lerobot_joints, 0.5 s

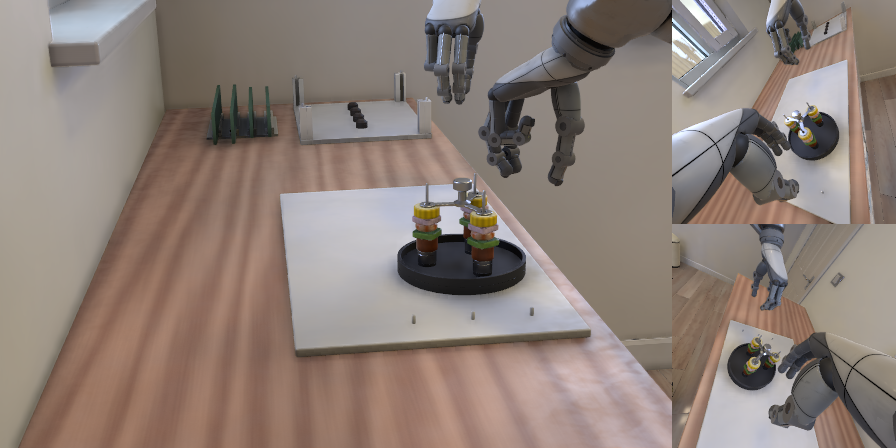R joints 97 82 -75 124 113 -54 1, 555 -188 228, 0 0 -100, 47 88 0, 49, tips 13 18 134, 25 83 135, 7 83 135, -10 43 71. L joints 124 71 -114 135 84 -32 44, 530 96 190, 0 0 -100, -64 77 0, 45, tips 14 -20 134, 25 -81 136, 7 -81 135, -11 -44 71. Torso joints 625. Base. Camera 824 1085 473, -7 -94 -32, -100 8 -3
{"right_j1.pos": 97.1, "right_j2.pos": 82.0, "right_j3.pos": -74.7, "right_j4.pos": 123.8, "right_j5.pos": 112.5, "right_j6.pos": -53.7, "right_j7.pos": 1.0, "right_grip.pos": 47, "right_thumb_x.pos": 13.3, "right_thumb_y.pos": 18.1, "right_thumb_z.pos": 133.7, "right_index_x.pos": 25.4, "right_index_y.pos": 83.5, "right_index_z.pos": 135.3, "right_middle_x.pos": 7.0, "right_middle_y.pos": 83.3, "right_middle_z.pos": 135.2, "right_ring_x.pos": -10.4, "right_ring_y.pos": 43.3, "right_ring_z.pos": 71.5, "left_j1.pos": 124.4, "left_j2.pos": 71.0, "left_j3.pos": -113.8, "left_j4.pos": 135.4, "left_j5.pos": 83.9, "left_j6.pos": -31.7, "left_j7.pos": 44.4, "left_grip.pos": 44, "left_thumb_x.pos": 13.5, "left_thumb_y.pos": -19.9, "left_thumb_z.pos": 134.0, "left_index_x.pos": 25.4, "left_index_y.pos": -81.3, "left_index_z.pos": 135.7, "left_middle_x.pos": 7.1, "left_middle_y.pos": -81.2, "left_middle_z.pos": 135.2, "left_ring_x.pos": -10.9, "left_ring_y.pos": -43.5, "left_ring_z.pos": 71.0, "t1.pos": 625.1, "forward.pos": 0.0, "left.pos": 0.0, "turn_left.pos": 0.0}

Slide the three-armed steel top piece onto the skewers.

{"right_j1.pos": 97.1, "right_j2.pos": 82.5, "right_j3.pos": -74.5, "right_j4.pos": 123.8, "right_j5.pos": 112.8, "right_j6.pos": -54.2, "right_j7.pos": 0.9, "right_grip.pos": 48, "right_thumb_x.pos": 13.1, "right_thumb_y.pos": 18.3, "right_thumb_z.pos": 133.7, "right_index_x.pos": 25.3, "right_index_y.pos": 83.6, "right_index_z.pos": 135.2, "right_middle_x.pos": 7.1, "right_middle_y.pos": 83.7, "right_middle_z.pos": 134.6, "right_ring_x.pos": -10.4, "right_ring_y.pos": 43.3, "right_ring_z.pos": 70.8, "left_j1.pos": 124.4, "left_j2.pos": 70.9, "left_j3.pos": -113.8, "left_j4.pos": 135.4, "left_j5.pos": 83.9, "left_j6.pos": -31.7, "left_j7.pos": 44.5, "left_grip.pos": 43, "left_thumb_x.pos": 14.0, "left_thumb_y.pos": -20.0, "left_thumb_z.pos": 134.0, "left_index_x.pos": 25.3, "left_index_y.pos": -81.2, "left_index_z.pos": 135.7, "left_middle_x.pos": 7.1, "left_middle_y.pos": -81.8, "left_middle_z.pos": 135.2, "left_ring_x.pos": -10.9, "left_ring_y.pos": -43.5, "left_ring_z.pos": 71.1, "t1.pos": 625.1, "forward.pos": 0.0, "left.pos": 0.0, "turn_left.pos": 0.0}
